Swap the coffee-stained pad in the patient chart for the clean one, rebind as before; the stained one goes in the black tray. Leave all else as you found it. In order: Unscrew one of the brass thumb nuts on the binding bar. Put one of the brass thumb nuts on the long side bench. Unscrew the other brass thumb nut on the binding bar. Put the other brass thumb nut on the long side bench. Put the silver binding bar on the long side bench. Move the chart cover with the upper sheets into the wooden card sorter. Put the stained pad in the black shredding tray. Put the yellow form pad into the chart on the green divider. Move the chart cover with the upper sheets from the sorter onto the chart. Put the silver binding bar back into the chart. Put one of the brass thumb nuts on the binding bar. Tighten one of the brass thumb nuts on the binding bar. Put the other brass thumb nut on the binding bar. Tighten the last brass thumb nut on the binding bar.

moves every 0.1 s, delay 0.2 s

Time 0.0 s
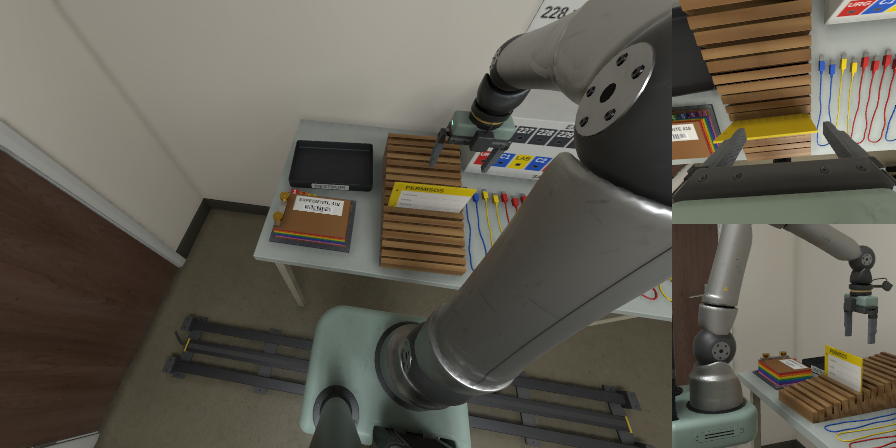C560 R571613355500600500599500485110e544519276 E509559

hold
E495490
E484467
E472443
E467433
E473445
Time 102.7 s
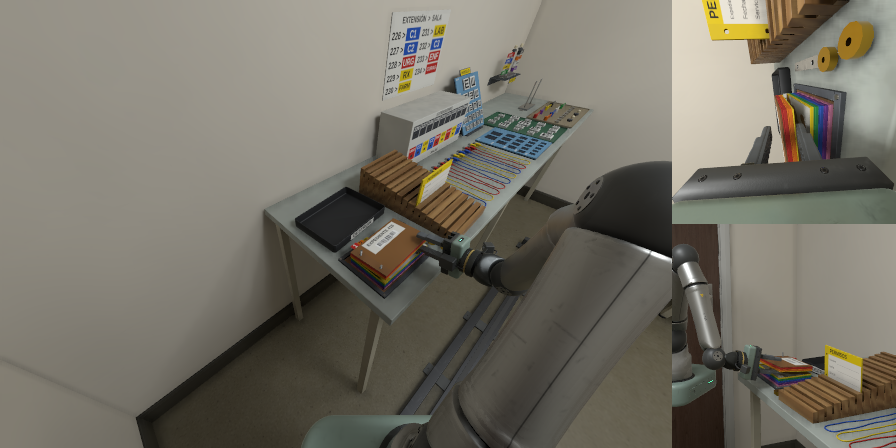C542 R558630376434522572515598484034e572539295 E500542

R480500490501499502500
R481500490501499502500
R482500491
R481500490501500501500
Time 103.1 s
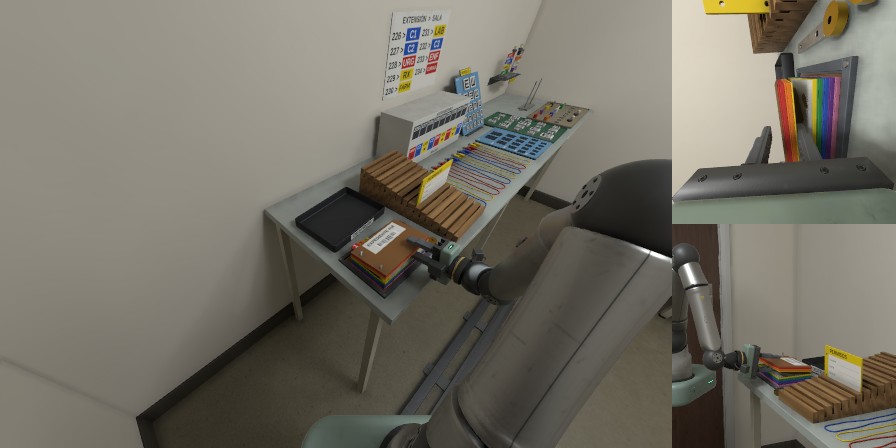C542 R549631372433517572512599488034e571539295 E500542

R484500491501500501500
R489500494501500501500
R493500497
R496500499500500500466
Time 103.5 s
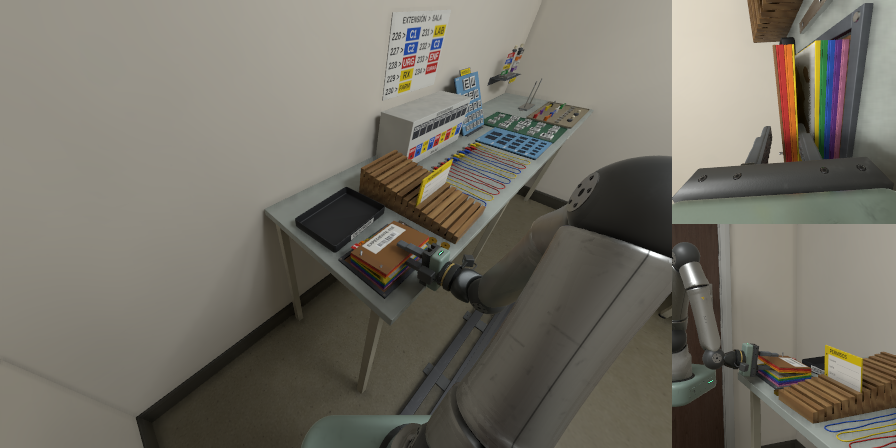C542 R542631368433515573510599490034e569538295 E500542

R499501500
R500504499
R500505499
hold
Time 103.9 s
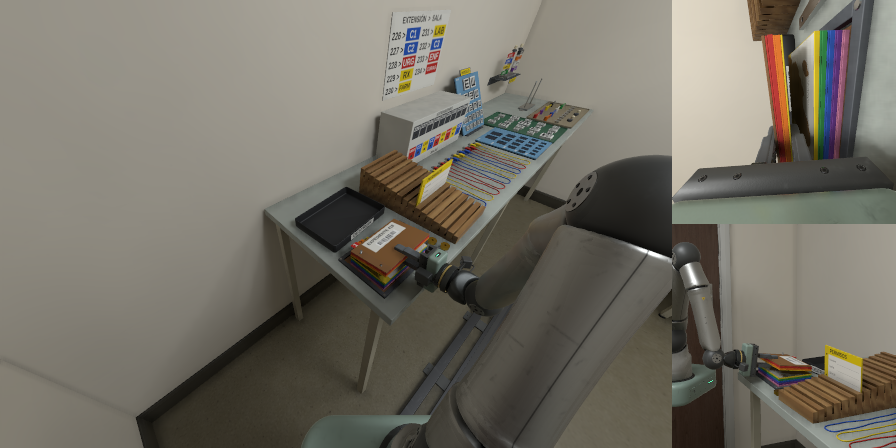C542 R540631368433515573510599490018e569538295 E500542

hold
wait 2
R500501500
hold
hold
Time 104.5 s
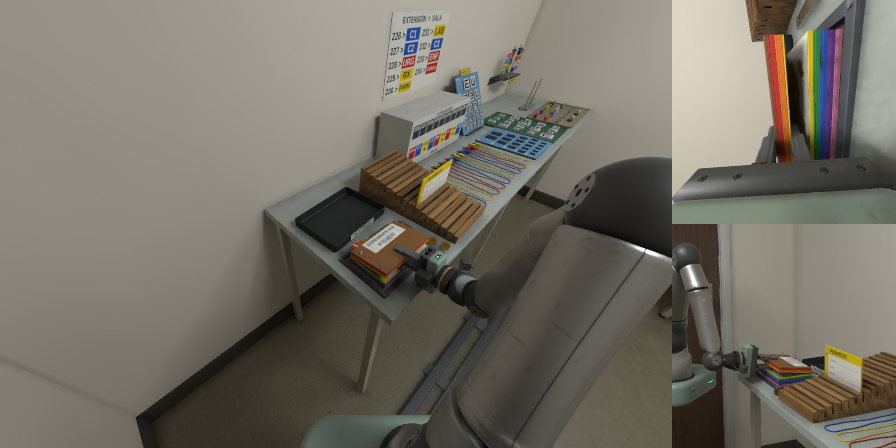C542 R540632367434514573509599489017e570538296 E500542

R500500499502499500500
R500498500504499502500
R500498500504499502500
R501497499503499502500
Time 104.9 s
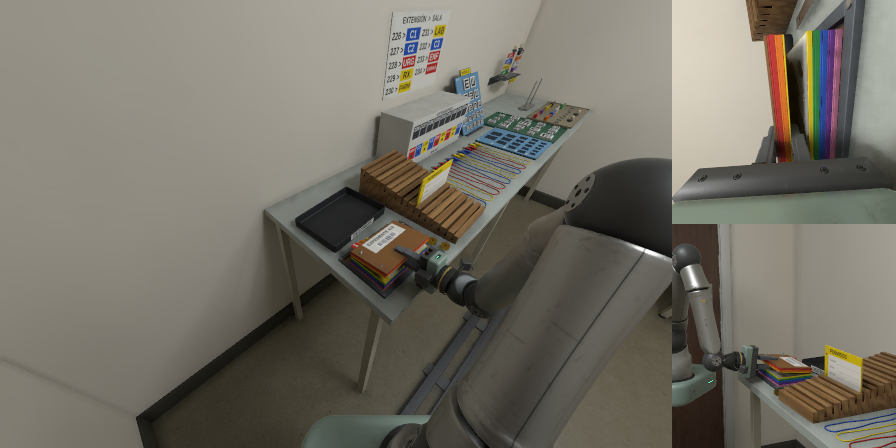C542 R541632367433513573508599490017e571539297 E500542

R500493499
R500488499
R500485499
R500485500
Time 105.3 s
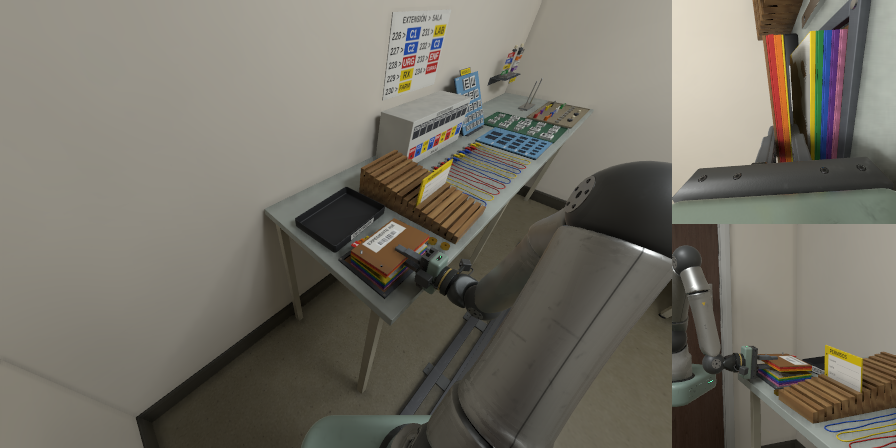C542 R541631367433509573506600494017e572540297 E500542

R500487500
R500490500
hold
R500498500
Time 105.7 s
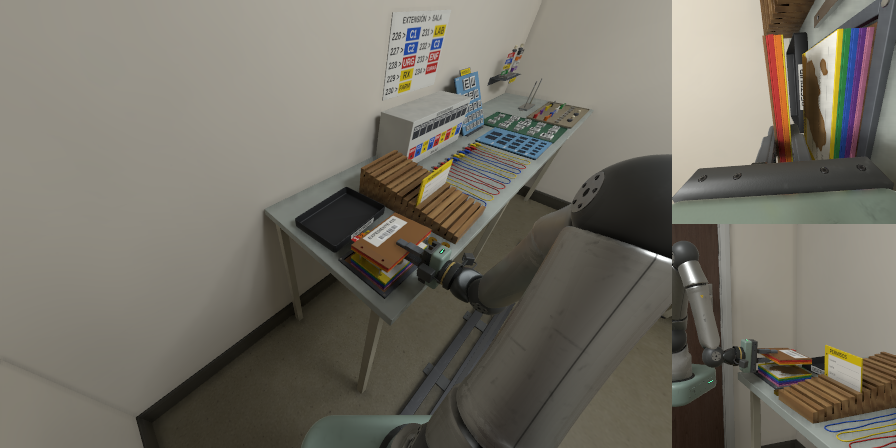C542 R541625367432509573507600494017e568536293 E500542

hold
hold
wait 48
R493496507501504501500
R486493516501508501500
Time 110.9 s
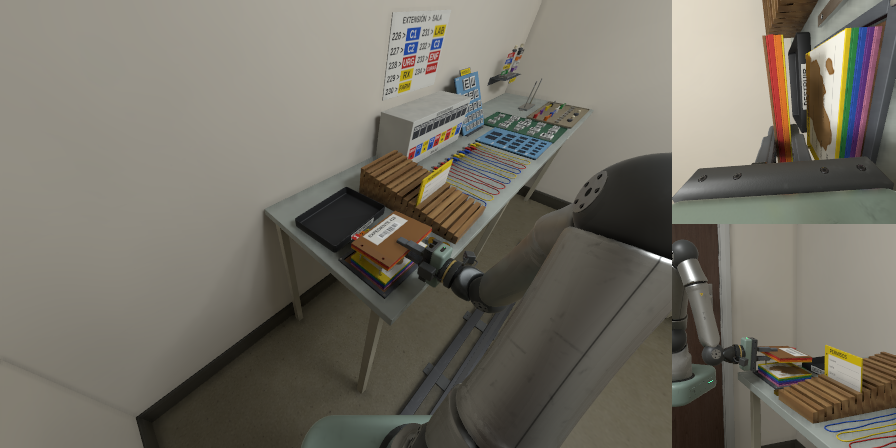C542 R541624367432509573506600494017e567535292 E500542

R479490528501512500500
R475488538502515500500
R475487544502516501500
R480487546502517501500
